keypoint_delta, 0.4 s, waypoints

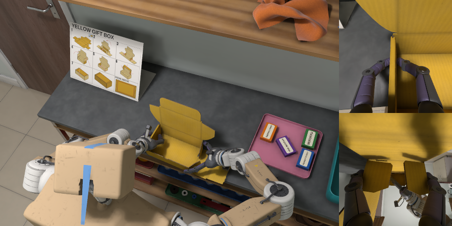R -49 1363 684, -72 59 38, -47 0 -88, 126, tips 0 -77 144, 0 75 145. L -210 1371 802, 33 67 67, 90 0 -44, 6, tips 0 9 145, 0 -14 147. Base. Camera 1397, -9 83 56, 99 11 0

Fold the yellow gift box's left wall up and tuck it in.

R500500500496500494503500507t500505503i500495503 L498504502498501499510501494t500498499i500506498 B500500500
